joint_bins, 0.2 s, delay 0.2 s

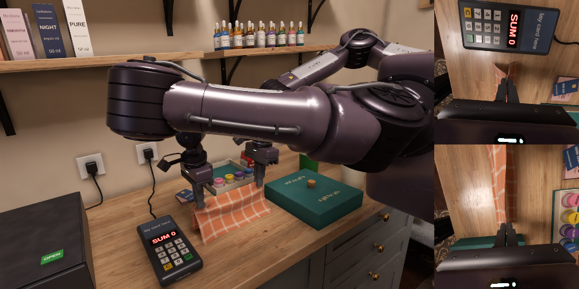R joints 113 -5 -116 85 -55 25 95, 451 119 106, 0 14 -99, 100 0 0, 2. L joints 117 63 -122 107 -79 9 41, 453 331 105, 0 0 -100, 100 0 0, 2. Torso joints 790. Base. Camera -105 563 478, 83 -45 -32, -50 -86 -8

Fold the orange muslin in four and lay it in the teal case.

130 118 119 98 126 148 112 13 133 105 119 99 132 145 119 13 128 128 128 128
